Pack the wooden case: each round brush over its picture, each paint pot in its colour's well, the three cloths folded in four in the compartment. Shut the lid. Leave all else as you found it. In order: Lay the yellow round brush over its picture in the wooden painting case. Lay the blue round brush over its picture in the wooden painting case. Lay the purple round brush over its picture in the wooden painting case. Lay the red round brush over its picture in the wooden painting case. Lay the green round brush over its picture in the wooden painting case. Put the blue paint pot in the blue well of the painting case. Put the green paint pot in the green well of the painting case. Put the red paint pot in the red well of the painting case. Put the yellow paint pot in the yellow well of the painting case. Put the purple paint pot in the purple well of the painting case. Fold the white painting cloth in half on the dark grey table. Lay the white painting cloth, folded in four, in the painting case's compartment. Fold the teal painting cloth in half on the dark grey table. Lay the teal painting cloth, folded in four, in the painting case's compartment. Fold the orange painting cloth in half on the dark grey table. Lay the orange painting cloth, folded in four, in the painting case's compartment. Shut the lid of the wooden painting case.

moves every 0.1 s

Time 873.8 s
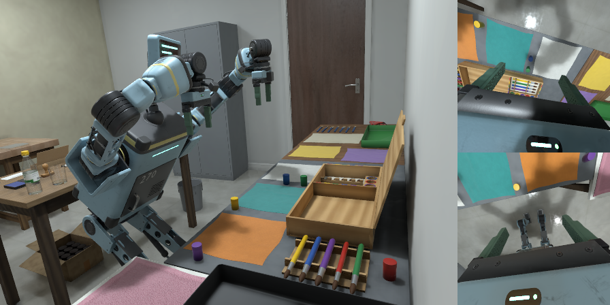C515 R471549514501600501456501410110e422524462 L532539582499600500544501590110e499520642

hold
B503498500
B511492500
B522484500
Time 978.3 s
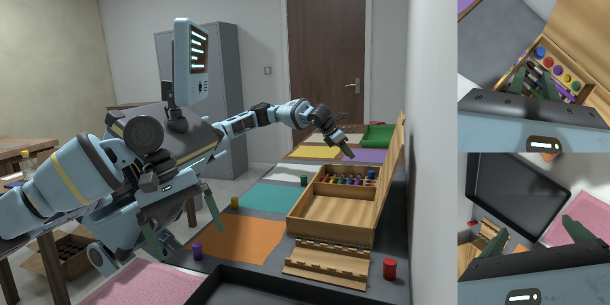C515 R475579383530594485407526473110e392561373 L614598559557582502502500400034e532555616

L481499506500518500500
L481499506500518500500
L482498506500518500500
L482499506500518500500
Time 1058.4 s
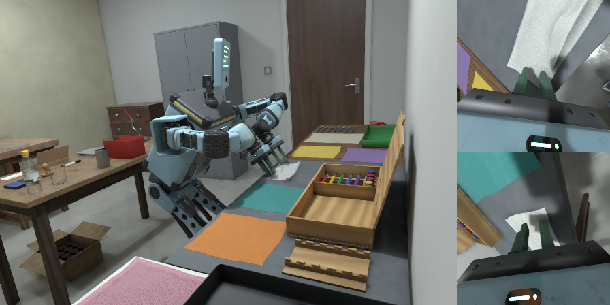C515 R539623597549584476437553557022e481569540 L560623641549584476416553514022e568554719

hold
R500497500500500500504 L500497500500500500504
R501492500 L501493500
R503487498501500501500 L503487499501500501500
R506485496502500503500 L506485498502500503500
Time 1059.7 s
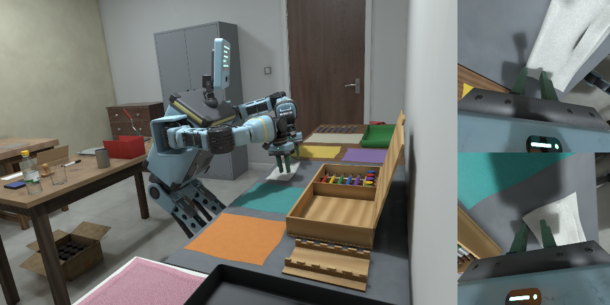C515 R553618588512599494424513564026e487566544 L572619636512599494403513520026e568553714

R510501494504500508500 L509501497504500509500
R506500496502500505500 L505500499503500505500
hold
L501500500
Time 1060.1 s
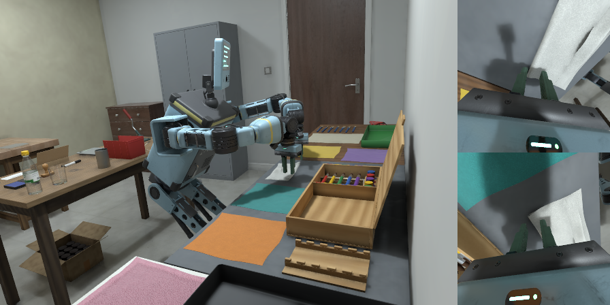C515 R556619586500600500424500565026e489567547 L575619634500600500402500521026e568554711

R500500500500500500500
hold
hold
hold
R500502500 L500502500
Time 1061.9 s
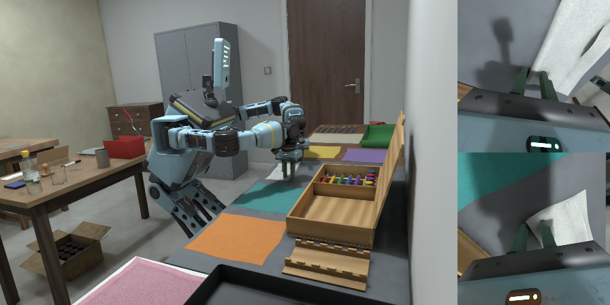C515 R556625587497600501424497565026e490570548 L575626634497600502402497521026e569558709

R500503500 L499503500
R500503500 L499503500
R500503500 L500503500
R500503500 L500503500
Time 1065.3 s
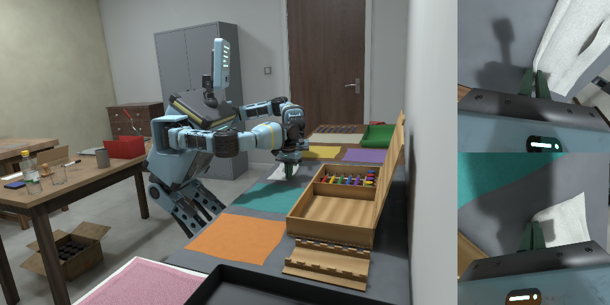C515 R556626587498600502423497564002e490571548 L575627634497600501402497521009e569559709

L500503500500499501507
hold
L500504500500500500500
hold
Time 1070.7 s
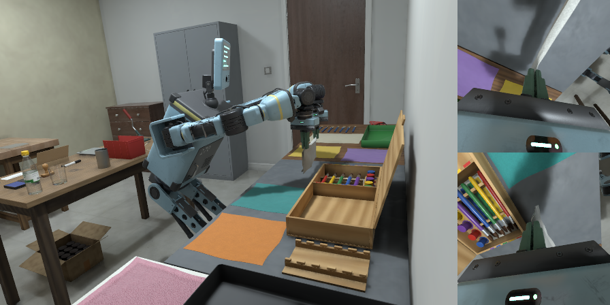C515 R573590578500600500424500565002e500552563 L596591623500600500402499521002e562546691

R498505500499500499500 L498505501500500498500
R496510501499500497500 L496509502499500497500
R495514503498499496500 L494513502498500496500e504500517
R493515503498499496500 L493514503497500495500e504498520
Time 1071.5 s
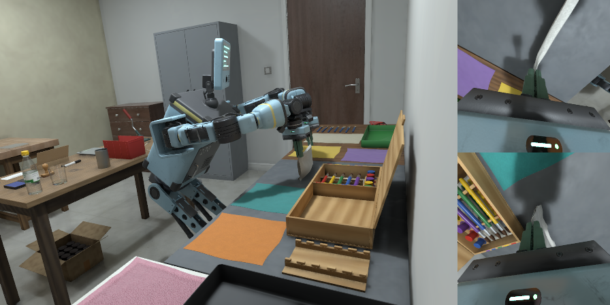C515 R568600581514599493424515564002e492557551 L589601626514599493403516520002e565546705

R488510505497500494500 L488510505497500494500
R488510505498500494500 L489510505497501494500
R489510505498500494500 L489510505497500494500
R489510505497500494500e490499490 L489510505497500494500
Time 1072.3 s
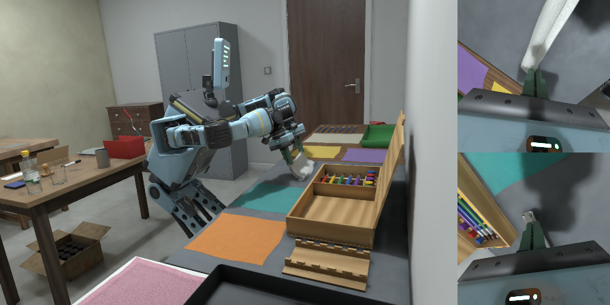C515 R558609585532594485429534562002e484560542 L580610631532593484408535518002e567547715

R489511504498500495500 L490511505498500495500
R489511505497500495500 L490511504498500495500
R490511505497500495500 L490511504498500495500
R490511505498500495500 L489512505498500495500
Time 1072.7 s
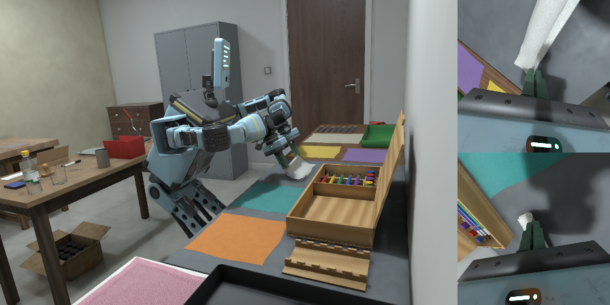C515 R553614588539590481432542560002e482563540 L575615633539590481411542517002e567548717

R490511504498500495500 L489512505498500495500
R489512504498500495500 L490511505498500495500
R489512505498500495500 L490511505498500495500
R489511505498500496500 L489511505498500496500
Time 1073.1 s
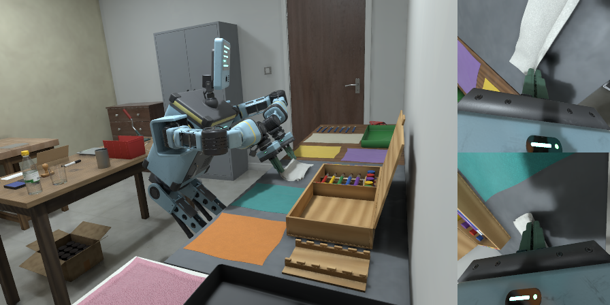C515 R549619590546586478436549558002e480566539 L571620635546586478414549515002e568551718

R489511504 L488511505499500497500e501503499
R489510504499500498500 L489510504499500498500e501502499
R491508504499500498500 L491508503499500498500e501503499
R494505503 L494506503e501503500
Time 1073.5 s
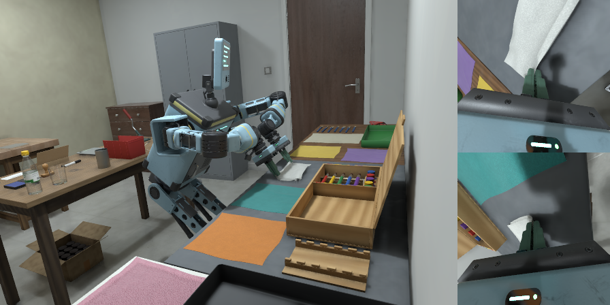C515 R544623592548584476437552558002e480568538 L567624637549584477416552514002e568552718

R496504502 L497504502e500502498
R498502501500500499500
R500501500
hold
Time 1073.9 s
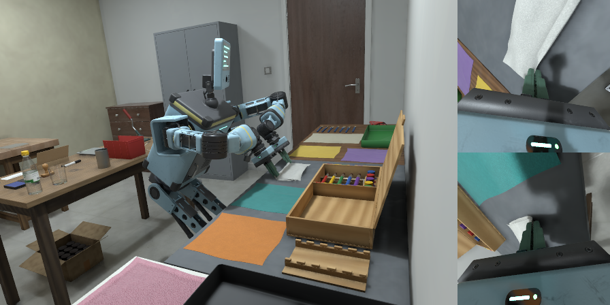C515 R544624592549584476437553558002e480569538 L566624638549584477416553514002e568553718

hold
hold
R502497499 L502496499
R505492498 L505491497
R511485495e501488502 L510484495500500499500
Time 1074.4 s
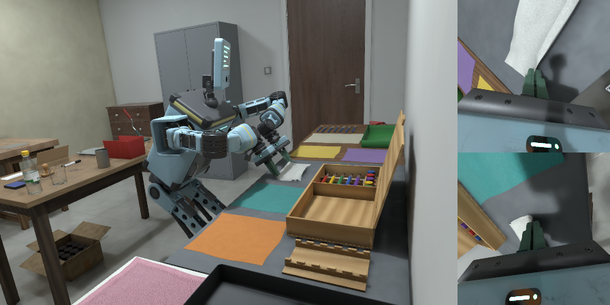C515 R545622592549584476437552558002e480568538 L567622637549584477416552514002e568552718

R515479494499500500500 L514479494
R517475493 L517476493
R517476493 L517476492499500500500
R517476493 L517476492
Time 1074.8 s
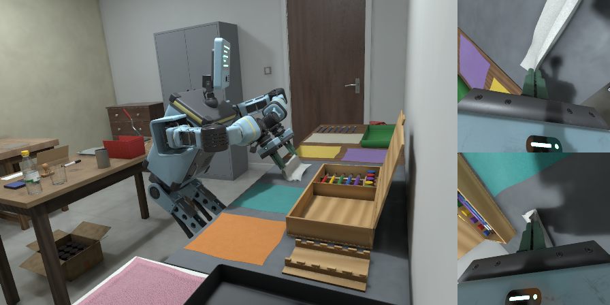C515 R552612589548584476437553557002e480562539 L574613634549584476416553514002e567547719

R518476493 L517476492
R518476492 L517476493e496487499
R518476492 L517476492
R518477492 L518476492
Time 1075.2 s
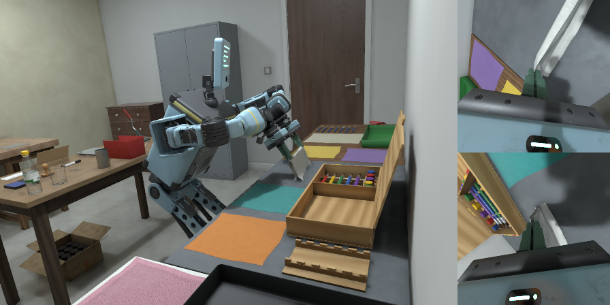C515 R559601585548584476437553557002e481557541 L581602630549584476416553514002e565542719

R518477493 L518477492
R516479493 L516479493
R513482494 L514482494
R510487496 L510487496
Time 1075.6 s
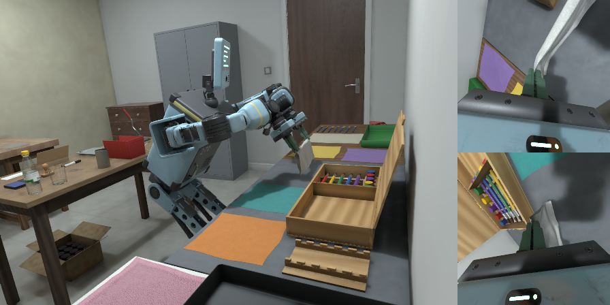C515 R566592582549584476437553557002e483554543 L588593626549584476416553514002e564540717

R506493497 L506493498
R503497498 L503497499
hold
hold
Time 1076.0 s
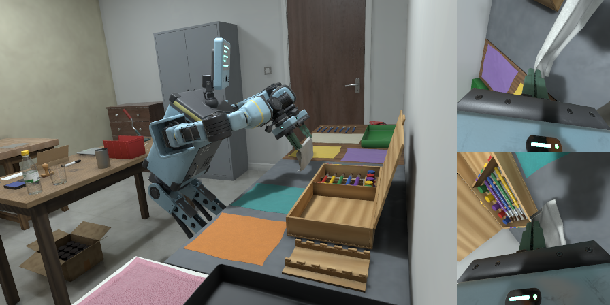C515 R568590581549584476437553557002e483553543 L590591626549584476416553514002e564540716

hold
hold
hold
hold
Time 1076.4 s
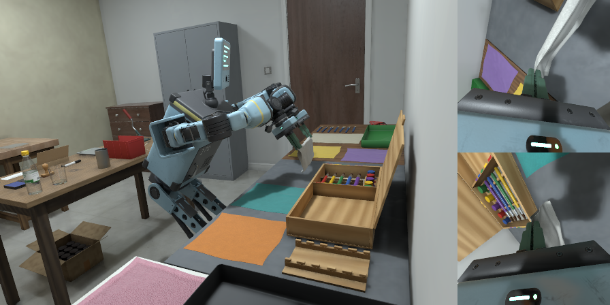C515 R568590581549584476437553557002e483553543 L590591626549584476416553514002e564540716

hold
hold
hold
hold
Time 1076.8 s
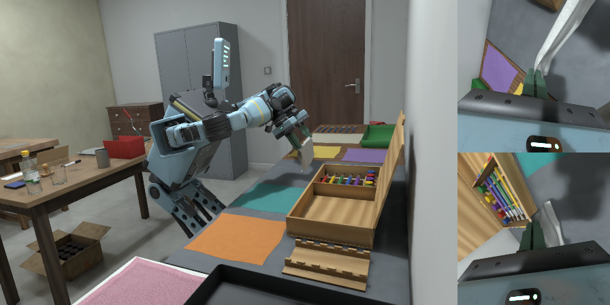C515 R568590581549584476437553557002e483553543 L590591626549584476416553514002e564540716

hold
hold
hold
hold
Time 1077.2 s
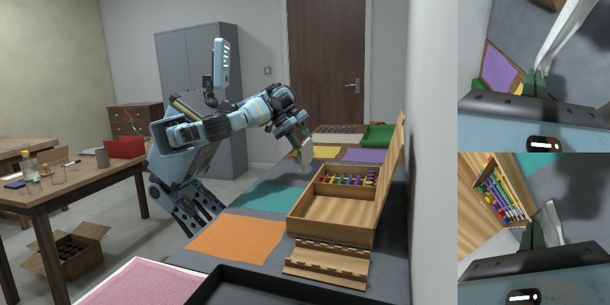C515 R568590581549584476437553557002e483553543 L590591626549584476416553514002e564540716

hold
hold
hold
hold
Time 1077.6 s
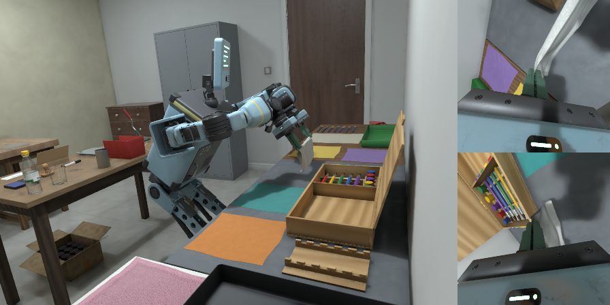C515 R568590581549584476437553557002e483553543 L590591626549584476416553514002e564540716

hold
hold
hold
hold
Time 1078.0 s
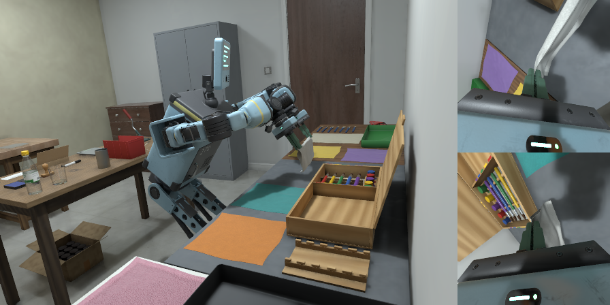C515 R568590581549584476437553557002e483553543 L590591626549584476416553514002e564540716

hold
hold
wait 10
R497500502500500501500 L497500501501500501500
R493501503501500502500 L493500503501500502500
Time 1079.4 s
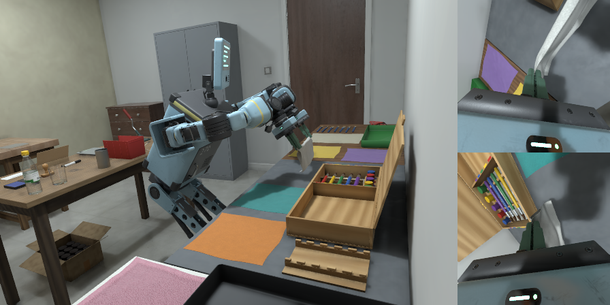C515 R568590581548584476437552557002e484553543 L589591626549584476416553514002e564539716

R488501505502500503500e498497499 L487501505501500503500
R483502507502500505500e497494499 L483502508502500505500
R480502509502500506500e497497498 L481502509503500506500
R480503509503501506500e497501497 L481502509503500506500
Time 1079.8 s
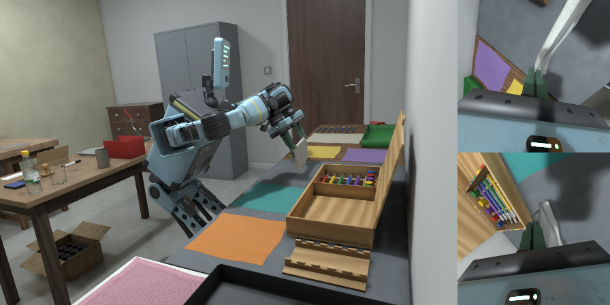C515 R561591584543588479434546559002e482552543 L583591629543588479413547516002e564539718

R480502509503501506500e497498498 L480502508503500506500
R480502509503500506500 L480503509503500507500
R480501509503500506500 L480503509503500507500
R480503509503500506500 L480503509503500507500e498495503
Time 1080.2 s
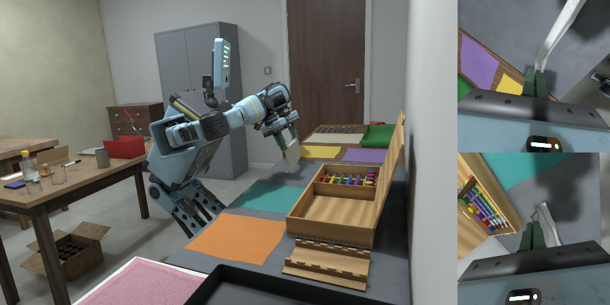C515 R552592589535592483431538561002e481551542 L574592634535592483409537518002e564538720

R480505508503500507500 L480504509503500507500e498496501
R480504508503500507500 L480504509503500506500
R481504509503500507500 L480505509503500507500
R481504509503500507500 L481505508503500507500
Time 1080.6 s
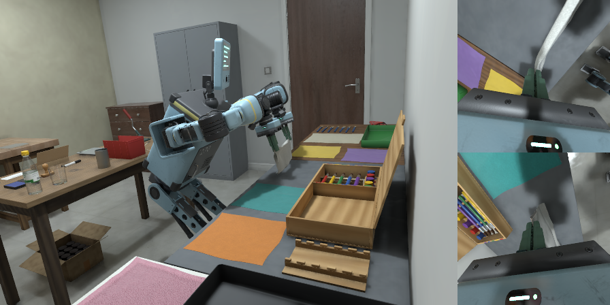C515 R544594593526596488427528563002e480552541 L565594638525596487406527519002e563538721

R482505508503500507500 L482506508503500507500
R485506506503500508500 L486506506504500508500
R494508503503500508500 L494507503504500508500
R503509499504500508500 L503509498503500508500
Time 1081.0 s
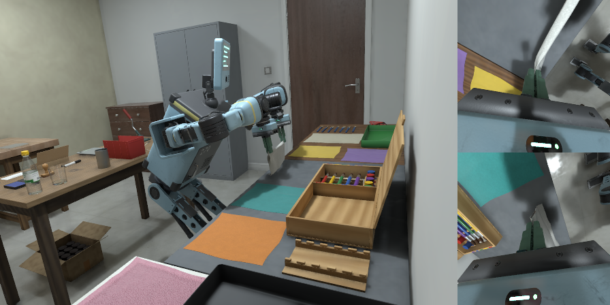C515 R538596596515599493425516564002e481554541 L560597641515599493403516521002e564539721

R510509495504500508500 L511509495503500507500
R515508493503500506500 L515508494503500506500
R516509493502500505500 L515509494503500506500
R515509494502500506500 L515509493503500506500
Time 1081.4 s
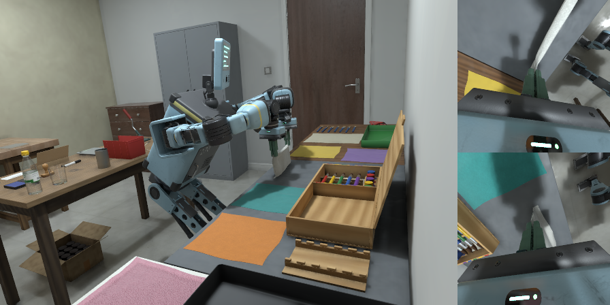C515 R543600593505600498424505565002e484557543 L565601638504600498402505521002e566544716

R515508494502500506500 L515509493503500505500
R515508493503500505500 L516508493502500505500
R516509493503500505500 L515509493502500505500
R516509493502500505500 L515509494502500505500
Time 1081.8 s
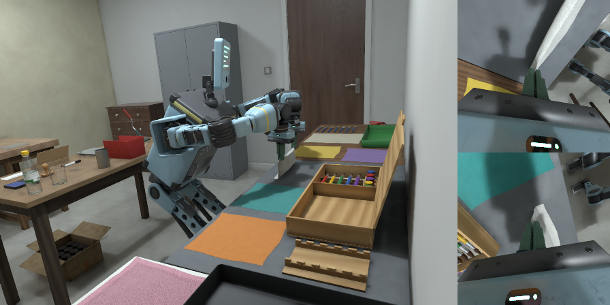C515 R550604590496600503424495564002e488560546 L572604635496600502402495521002e567548710

R515510494502500505500 L515510494502500505500
R514511494502500505500 L514511494502500505500
R513512494502500505500 L513512494503500505500
R513513494502500505500 L513512494503500505500
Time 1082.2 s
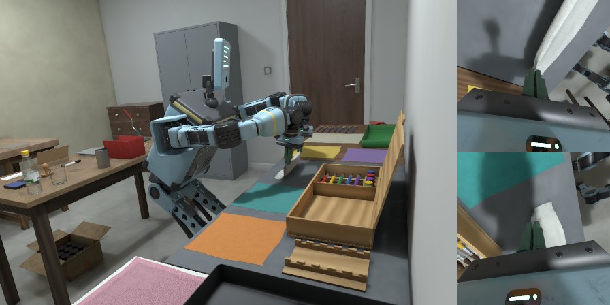C515 R556609587488599506424487564002e493563551 L578609632488599506403487521002e567552704

R512513495502500505500 L513513495502500505500
R512513495502500504500 L512514495502500504500
R512514495502500504500 L511515495502500504500
R511515495502500504500 L511515495502500504500
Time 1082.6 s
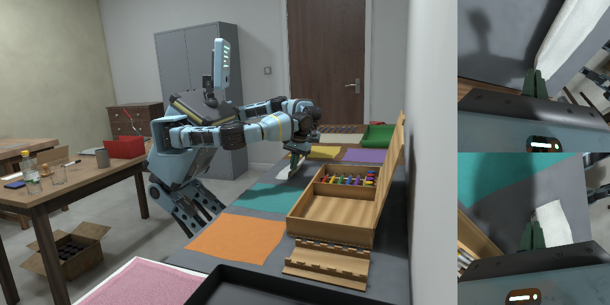C515 R561615584480598510426479563002e498566557 L583615629481598510404479520002e566558696

R510515495502500504500 L511515496502500504500
R510515496501500504500 L509516496502500504500
R509515496501500504500 L508515496502500504500
R507513497501500503500 L507512497502500503500
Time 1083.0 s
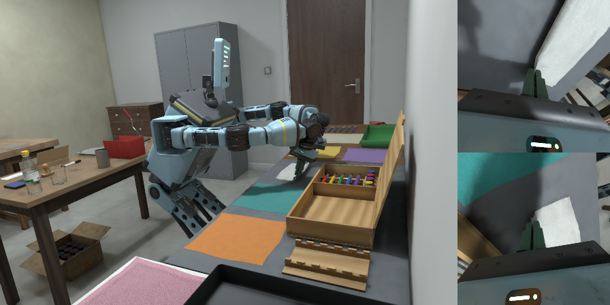C515 R565622582474596513427472563002e503570565 L587622627474596513406472519002e564564687

R505509498501500502500 L505508498
R503505499 L503505499500500501500
hold
L500501499
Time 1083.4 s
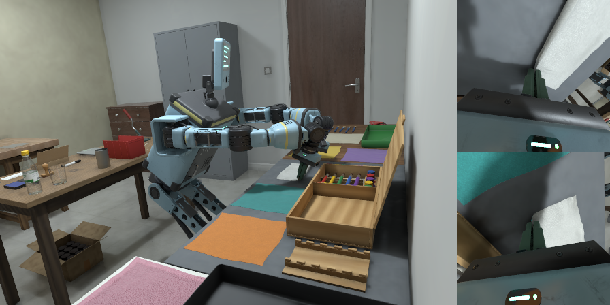C515 R567624581473595514428470562002e505571569 L589625626472595513407470519002e562566684

hold
hold
hold
R500500500500500500516 L500500501500500500516
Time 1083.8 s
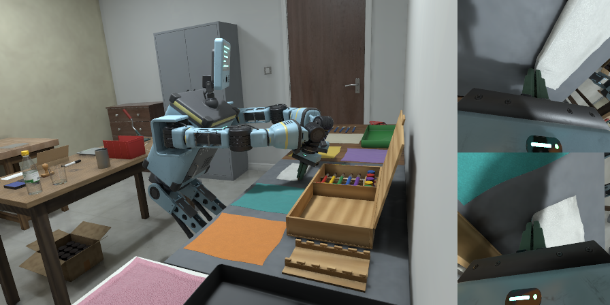C515 R567624581473595513428470563003e505571568 L589625626472595513407470519002e562566683

hold
hold
hold
R500499500 L500499499
